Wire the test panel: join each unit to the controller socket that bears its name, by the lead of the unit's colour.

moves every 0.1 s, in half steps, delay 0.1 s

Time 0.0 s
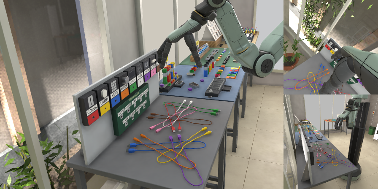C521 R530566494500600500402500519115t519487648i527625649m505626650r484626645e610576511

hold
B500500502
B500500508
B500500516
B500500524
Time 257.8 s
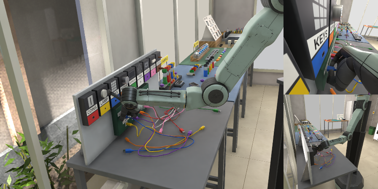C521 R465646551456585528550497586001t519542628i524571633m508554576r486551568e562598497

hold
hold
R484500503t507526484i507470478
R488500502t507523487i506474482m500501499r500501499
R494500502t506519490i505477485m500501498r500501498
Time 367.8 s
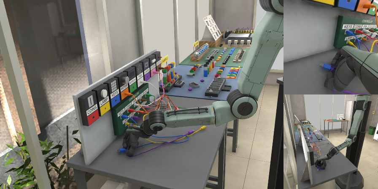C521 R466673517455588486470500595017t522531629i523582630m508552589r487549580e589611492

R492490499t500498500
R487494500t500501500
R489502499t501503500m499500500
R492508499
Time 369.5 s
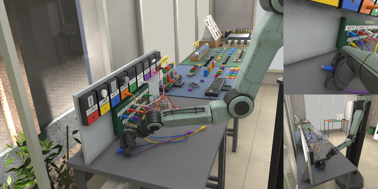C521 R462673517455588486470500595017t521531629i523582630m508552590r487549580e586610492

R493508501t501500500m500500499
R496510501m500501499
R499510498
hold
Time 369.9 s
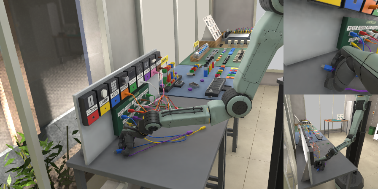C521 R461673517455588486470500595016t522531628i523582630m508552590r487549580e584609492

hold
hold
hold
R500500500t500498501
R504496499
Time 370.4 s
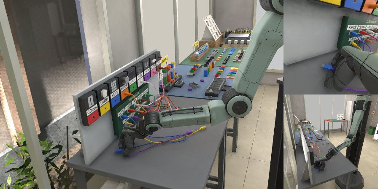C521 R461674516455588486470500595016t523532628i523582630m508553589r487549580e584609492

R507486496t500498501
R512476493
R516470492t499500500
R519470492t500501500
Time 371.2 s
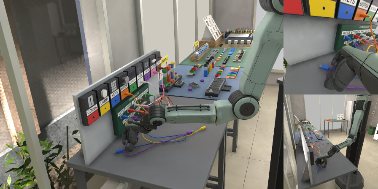C521 R466665514455588486470500595017t522531629i523582630m508553589r487549580e591612491

hold
hold
hold
hold
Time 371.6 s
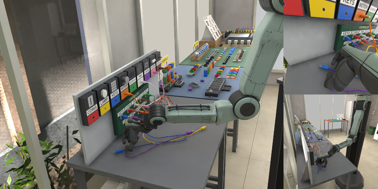C521 R466665514455588486470500595017t522531629i523582630m508553589r487549580e591612491

R494498502500498500500
R488494505500496500500
R478494508500494500500
R471498509500490500500
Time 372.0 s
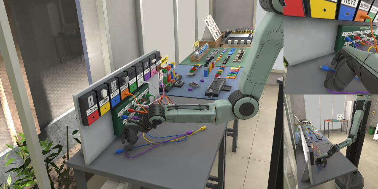C521 R465664514455588485468500595017t522531629i523582630m508553589r487549580e589611492

R472510510499490498500
R479522509497494500500
R488530505
R497534500
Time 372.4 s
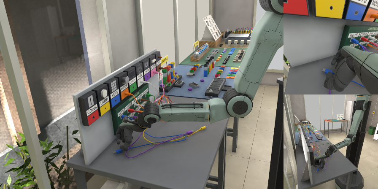C521 R459668516457588482462501593017t522531629i523582630m508553589r487549580e584609493

R500528500501500502500
R500522500
R500516500
R500508500
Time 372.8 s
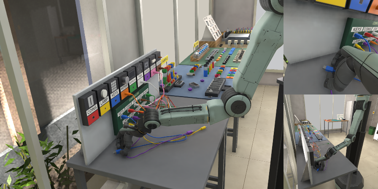C521 R459674516456588482462500593017t523531629i523582630m508553589r487549580e583609493

hold
hold
Rt499503500i500497500
Rt499504500i500496500
Ri500496500
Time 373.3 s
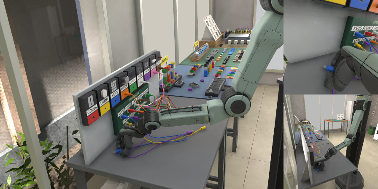C521 R459674516456588482462500593015t523532629i523580630m508553589r487549580e583609493

Rt499503500i500496500
Ri500496500
Rt499502500i500495500
Rt499503500i500495500
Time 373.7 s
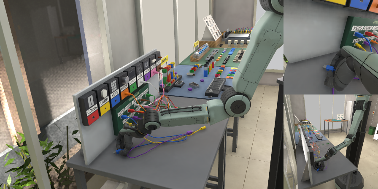C521 R459674516456588482462500593009t523536628i524575630m508553589r487549580e583609493

Ri500495500
Rt500503500i501495500
Rt499503500i500498500
Rt500504498i501495497m500500499r500500499
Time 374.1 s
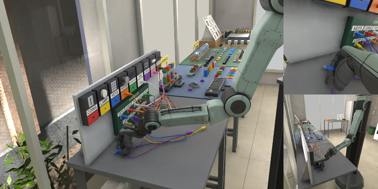C521 R459674516456588482462500593004t523538628i524570631m508553589r487549580e583609493

Rt501511495i502489494m500500496r500500496
Rt501516492i503484490
Ri503485491m500500496r500500496
Rt501515494i500484492m500500496r500500497
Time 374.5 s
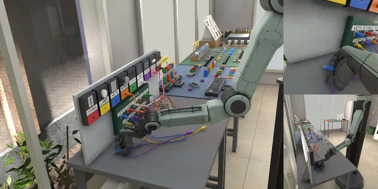C521 R459674516456588482462500593002t523540628i531569630m508553585r487549575e583609493

Rt502516493i497484491m500500496r500500497
Rt503517492m500500496r500500497
Rm500500496r500501497
Rm500500497r500501497
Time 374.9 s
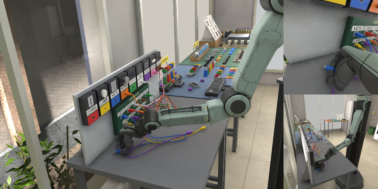C521 R459674516456588482462500593003t522539628i524569631m508553580r487549571e583609493

Rm500500497r500501497
R504502499
R506496498m500501498r500501498
R507486496500502500500
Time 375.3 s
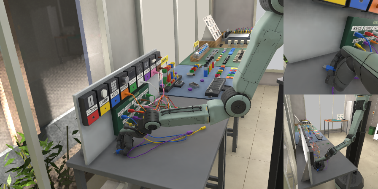C521 R459674516456588482462500593003t522539628i524569631m508553577r487550568e584609493

R509470495500504500500t503514494i503487492m500501499r499502499
R513454497500512500500t502509496i502491494m500501498r499502499
R514438501500524500500i502491495m500500499r500501499
R519424505502536499500t502510495i502490494
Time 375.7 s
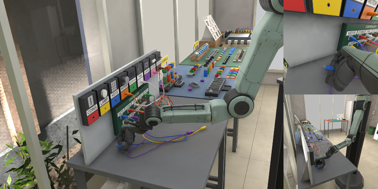C521 R462666516455588485469500595003t523539628i525569631m508555575r486552567e586610492

R526412510500546497500t502512495i502488493
R531408516499550498500t502514494i502486492m500500501r500500501
R532406523500550500500t502516493i502485491
R531406534502548499500t503518492i503483490
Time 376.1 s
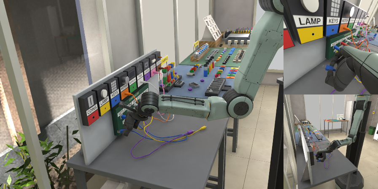C521 R469644520452588503508500600003t523539628i525569631m508554576r486552567e582609490

R528408544500546497500
R519416552501544494500
R507424559500540490500t503517491
R493442560500534487500
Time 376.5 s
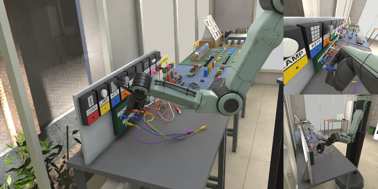C521 R473625532459589518539500592003t523539629i524569631m508554576r486552567e570604491

R479466551500524490500
R477484535501512494500t502516492i503485490
R481496518500504497500t502514493i503486491
R488500507t501509496i500490494m500500499r500500499
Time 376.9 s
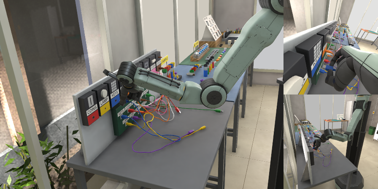C521 R469621540466591522550498587002t523540628i528569631m508554576r486552567e559597494

Rt502507497i498492495
Ri501492496
hold
hold
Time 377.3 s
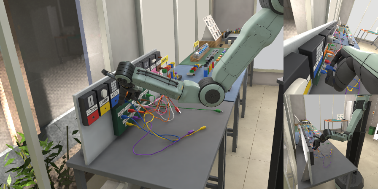C521 R469621540466591522550498587003t523539628i525569631m508554575r486552567e559597494

hold
hold
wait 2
R497500503502496499500
R493500504500492497500
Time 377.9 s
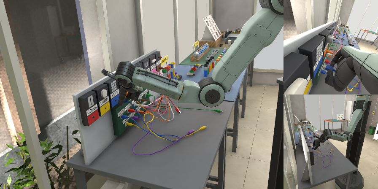C521 R469621540466591522549498587003t523539628i525569631m508554575r486552567e559597494

R488500505500492497500
R487500506502494499500
R487500506
R488498505500498500500
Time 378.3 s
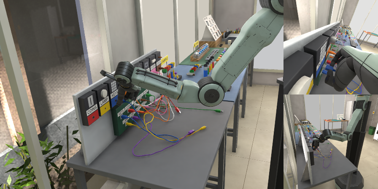C521 R466622541466592521545496589003t524539628i525569631m508554575r486552567e557596495

R493498504
R497500503
Rt501510496i501491495m500500501r500499501
Rt502512495i502489494
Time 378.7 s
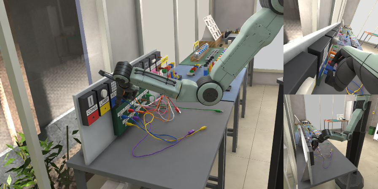C521 R465621542466592521544496590003t523539628i525569631m508554575r486552567e557595495

Rt502513494i503487493
R498500501t502515493i503486492
Rt502517492i502484490
Rt503517492i502483490
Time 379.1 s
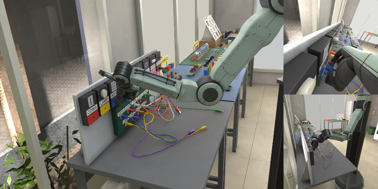C521 R465621542466592521544496590003t523539628i526569631m508554576r486551567e557595495

Rt503518491i501481488
R494502499500502500500t504524486i502476483
R494502502t505528483i506473480
R491502505501504502500t505530482i506472479
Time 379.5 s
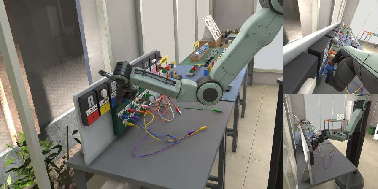C521 R465621542466592521545496589003t522540628i525569631m508554576r486551567e556595495

R487502506
R483502504501504502500t506529481
R483500504500506503500
R480500504
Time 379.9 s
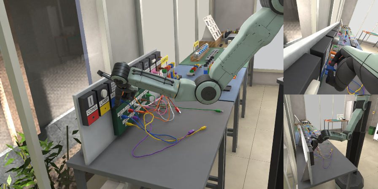C521 R463622543466591523548496588002t521541628i524570632m508554576r486551567e554593495

R477498503t508528483i507471477
R475498505501500502500t506527483i507471478
R474498506
hold
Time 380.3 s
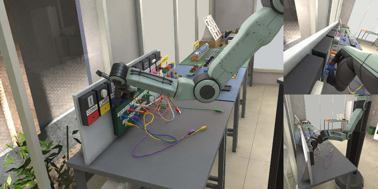C521 R462622543465591523549496587001t519542627i524570632m508554576r486551567e553592495

hold
hold
R483498504t505517491i504480488
R487496503t501503499i501496499
R494496502t500499500i499500500
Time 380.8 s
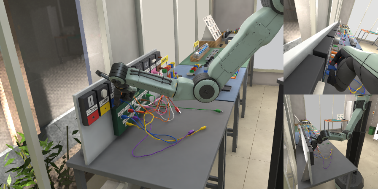C521 R462622543465591523549497587001t517542627i524571632m508554576r486551567e553593495

R504498499i499500500
R521502493t501499500i500500499
R530500489t500499500i500501499
R527500488t500496499i500504499
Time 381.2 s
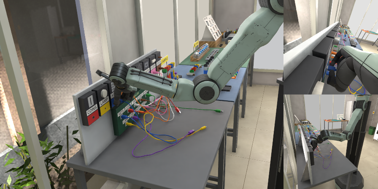C521 R463622543465591523549496587004t518540627i524572632m508554576r486551567e555594495

R518500490t502495501i500505499m500499506r500498505
Rt503497501m500499507r500499506
R502502499t503500502i500500499m500500507r500499506
R500500500t502501501m500500507r500499506
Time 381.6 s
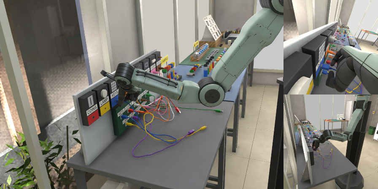C521 R467622541465591524549496587010t520536628i524577631m508553582r486550573e558596494

Rm500499506r500499506
Rt501500500m500500503r500499504
Rm500500502
Rt501502500i500497500r500500501
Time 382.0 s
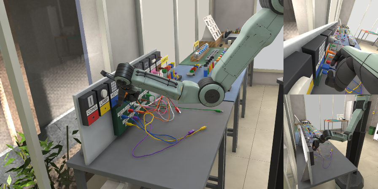C521 R467622541465591524549496587008t522537628i524576630m508553588r486549579e558596494

Rt500504500i500495500
Rm500500501
Ri501495500
Rt500502500i500495500
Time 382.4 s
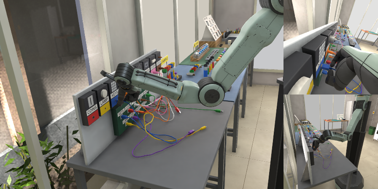C521 R467622541465591524549496587002t522541628i524571631m508552590r486549580e558596494

Rt500502500i500495500
Rt500503500i500499500
Rt501503499i501496498m500500499
Rt502510494i503489493m500500497r500500497
